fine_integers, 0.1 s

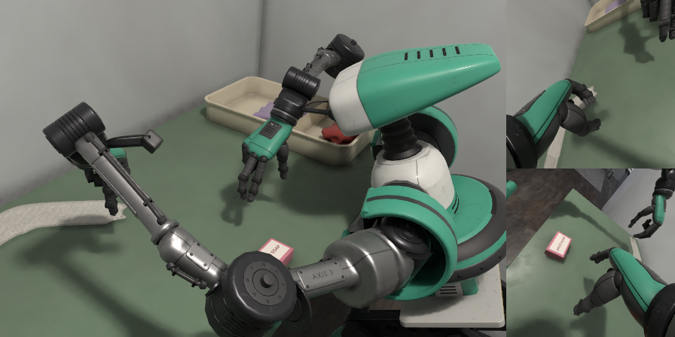R 406 74 104, 0 1 -100, 36 93 1, 96, tips 15 -12 123, 24 104 125, 7 106 125, -10 40 66, -21 39 60. L 614 300 146, -1 -2 -100, -40 92 -1, 36, tips 15 -21 124, 24 -72 125, 6 -73 125, -10 -41 66, -21 -39 60. Base. Camera 170 861 644, 27 -81 -52, -93 -36 6
40628,7376,10419,-5796,-30847,-97,9600,1492,-1228,12294,2356,10396,12491,656,10592,12547,-960,3990,6583,-2100,3892,5970,61411,29997,14565,6331,-30671,250,3637,1497,-2113,12423,2363,-7223,12542,631,-7276,12501,-990,-4057,6598,-2102,-3930,5957,0,0,0

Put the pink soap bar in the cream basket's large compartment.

38718,12075,9270,-4998,-31029,-227,9600,1503,-1185,12273,2369,10613,12406,652,10609,12545,-964,4036,6554,-2118,3930,5937,61425,30000,14583,6331,-30670,261,3665,1507,-2090,12425,2412,-7177,12470,629,-7282,12498,-993,-4056,6602,-2161,-3938,5906,-7,-12,6
